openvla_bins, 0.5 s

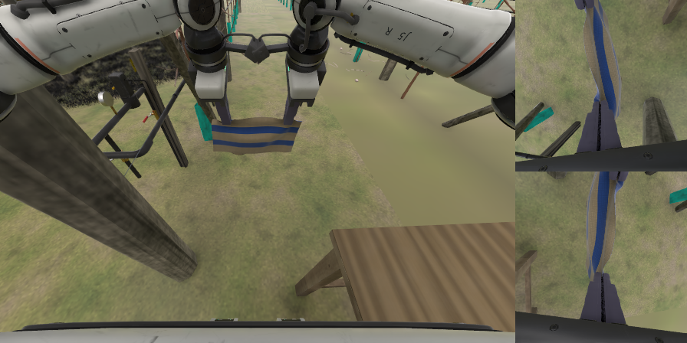R 85 -145 474, 0 36 93, 0 -93 36, 2. L -87 -146 474, 0 36 93, 0 93 -36, 2. Base. Head 0 49. Camera 471, 0 -66 -75

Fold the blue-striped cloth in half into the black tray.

129 128 128 128 128 128 0 129 128 128 128 128 128 0 120 128 133 128 128
